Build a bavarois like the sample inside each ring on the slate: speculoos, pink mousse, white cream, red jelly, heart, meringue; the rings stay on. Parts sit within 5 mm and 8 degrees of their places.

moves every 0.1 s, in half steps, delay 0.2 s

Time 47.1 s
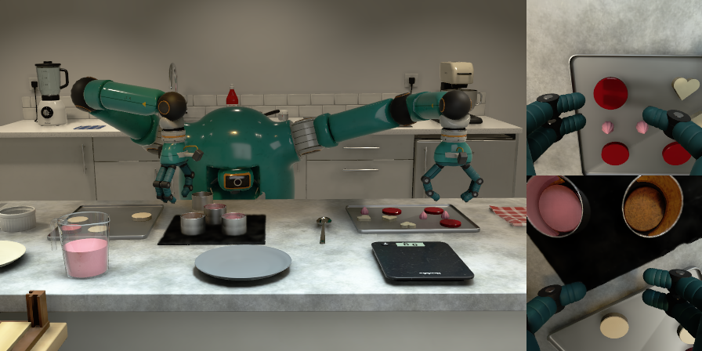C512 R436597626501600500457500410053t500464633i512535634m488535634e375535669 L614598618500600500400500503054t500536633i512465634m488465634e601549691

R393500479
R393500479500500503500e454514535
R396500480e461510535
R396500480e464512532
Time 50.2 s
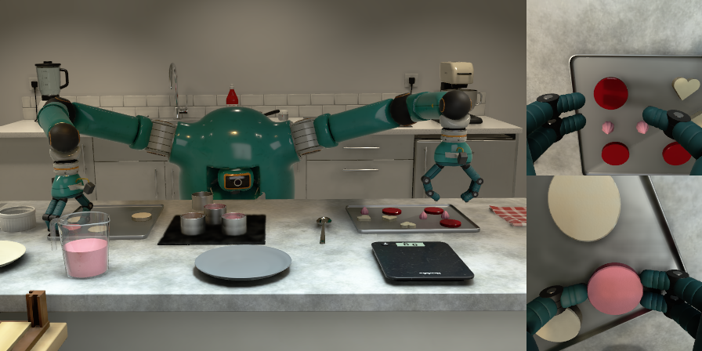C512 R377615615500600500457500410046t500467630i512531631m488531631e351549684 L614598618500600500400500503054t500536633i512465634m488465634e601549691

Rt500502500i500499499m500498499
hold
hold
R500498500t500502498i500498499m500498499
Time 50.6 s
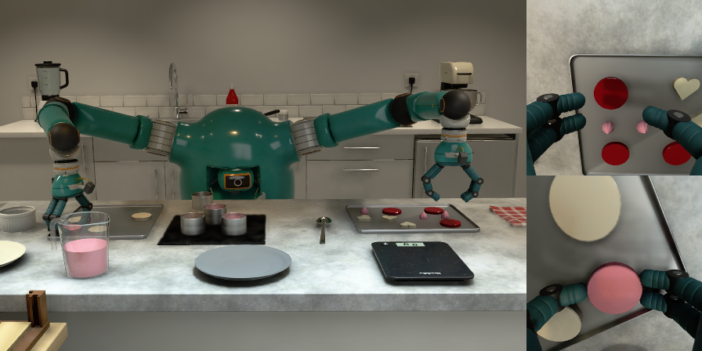C512 R377614615500600500457500410047t500467631i512531631m488531631e351549685 L614598618500600500400500503054t500536633i512465634m488465634e601549691

R500488500
R502472499
R516456499
R535440498e515474494
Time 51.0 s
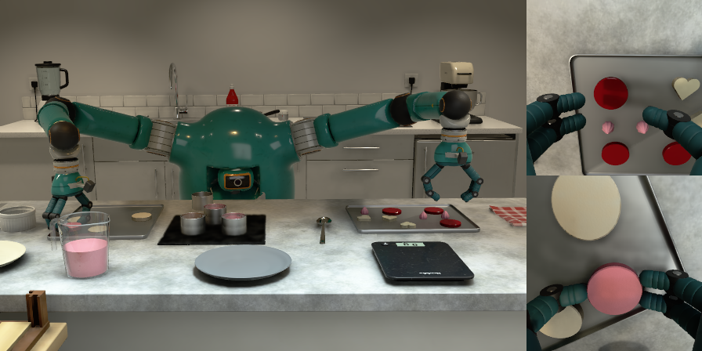C512 R377613615500600500457500410046t500467630i512530630m488530631e351548685 L614598618500600500400500503054t500536633i512465634m488465634e601549691

R557438497e525470483
R579452494e532476473
R593470494e539480465
R600484494e544482462
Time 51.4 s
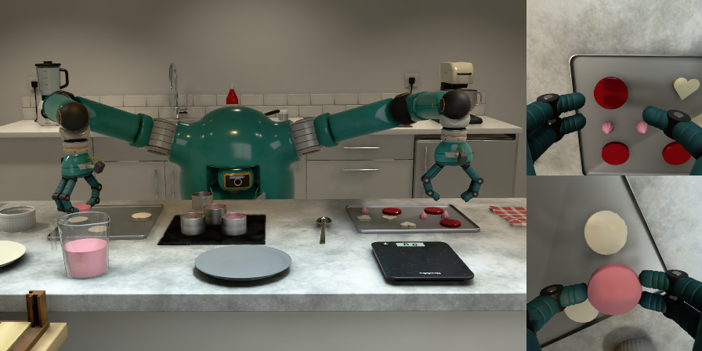C512 R386601614500600500457500410045t500468630i512530630m488530631e354544683 L614597618500600500400500503054t500536633i512465634m488465634e601549691

R603492494e547484460
R603498494e550486460
R602500492
R600500494
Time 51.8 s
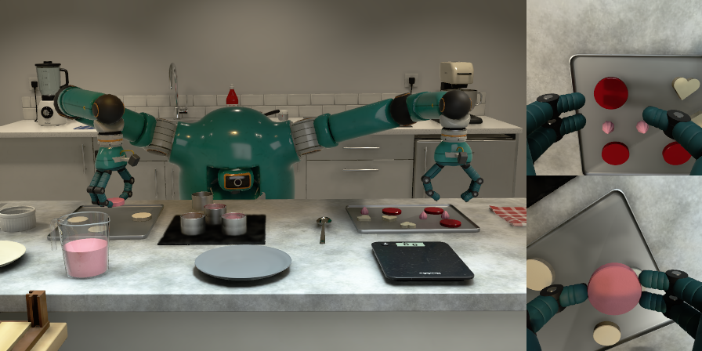C512 R408597613500600500457500410045t500468630i512530630m488530631e364540675 L614597618500600500400500503054t500536633i512465634m488465634e601549691

R600500494
R603502494e569492462
R599504495e569492466
R593506494e569498469
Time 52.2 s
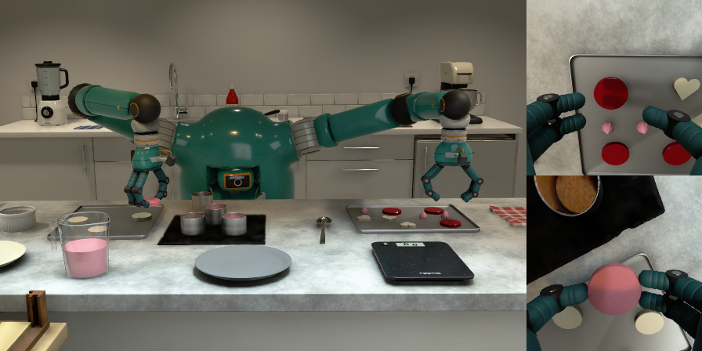C512 R430598611499600500457500410045t500468630i512530630m488530631e376538666 L614597618500600500400500503054t500536633i512465634m488465634e601549691

R581512494e562504474
R565518496e548510478
R544522496e534506486
R523524498e516508491
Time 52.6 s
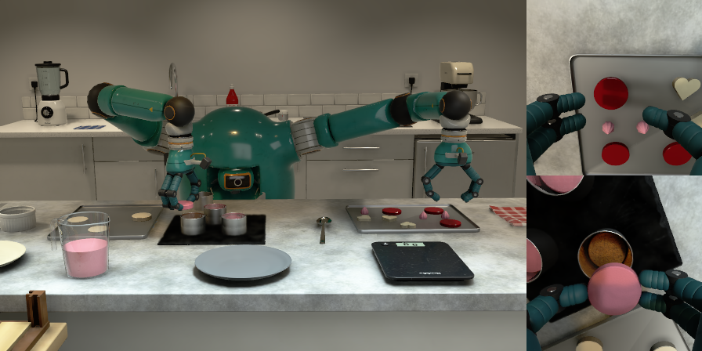C512 R449599610499600500457500410045t500468630i512530630m488530630e391538659 L614598618500600500400500503054t500536633i512465634m488465634e601549691

R510516500e505506497
R503508500
hold
hold
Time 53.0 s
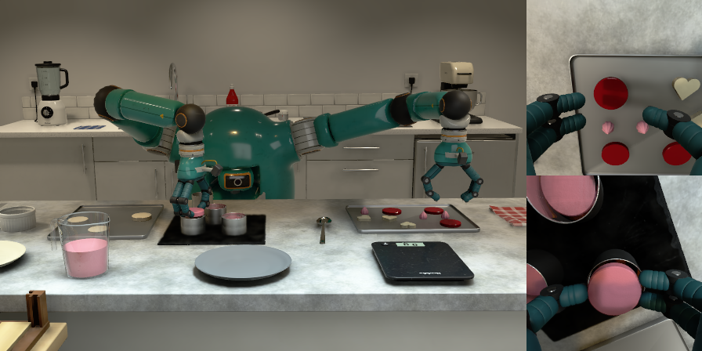C512 R454604609500600500457500410045t500468630i512530630m488530630e396539656 L614598618500600500400500503054t500536633i512465634m488465634e601549691

Rt500501500
R497500500
R496502501
hold
hold
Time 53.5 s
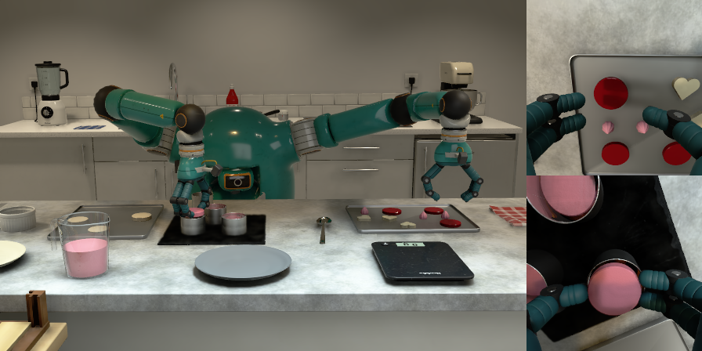C512 R454604609500600500457500410045t500468630i512530630m488530630e396539656 L614597618500600500400500503054t500536633i512465634m488465634e601549691

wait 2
R499498498t500499500i500499500m500499500
R499494498t500499501i500502500m500502500
R500490500t500497504i500503502m500503502
R500488500i500504502m500504502
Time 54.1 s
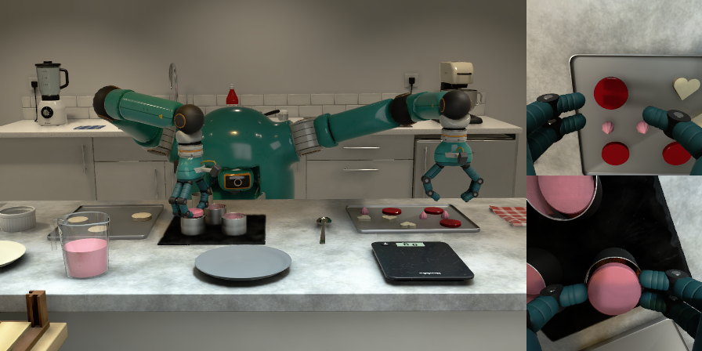C512 R453604609500600500457500410045t500467630i512530630m488530630e396539657 L614598618500600500400500503054t500536633i512465634m488465634e601549691

R498486501t500500501i500504504m500504504
R491482508t500499500
R478480518
R458484534
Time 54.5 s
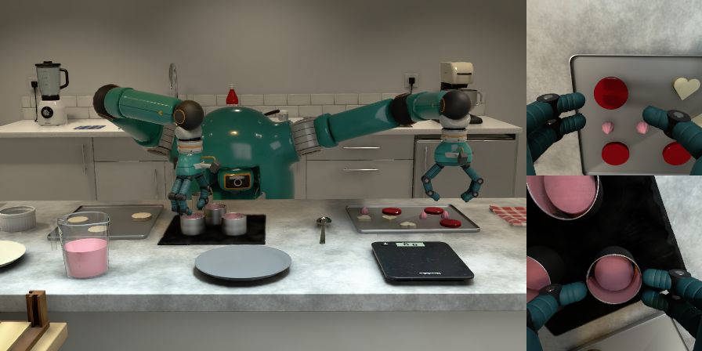C512 R453601610500600500457500410052t500465633i512534633m488535634e396539657 L614598618500600500400500503054t500536633i512465634m488465634e601549691

R441488548
R429492559e420488543
R424496563e419488552
R423500564
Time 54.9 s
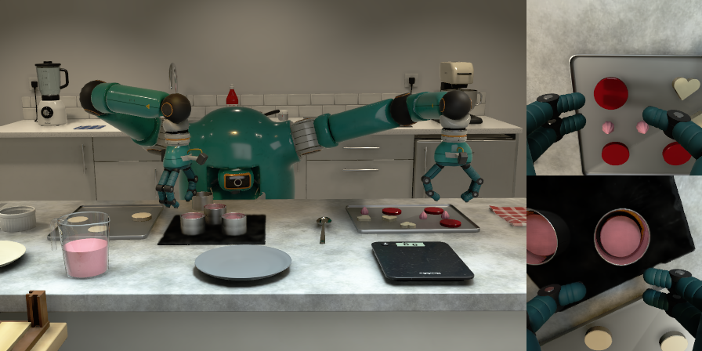C512 R443598618500600499457499410054t500464633i512535635m488535635e386536662 L614598618500600500400500503054t500536633i512465634m488465634e601549691

R423502564
R427508560
R433516554
R449526543
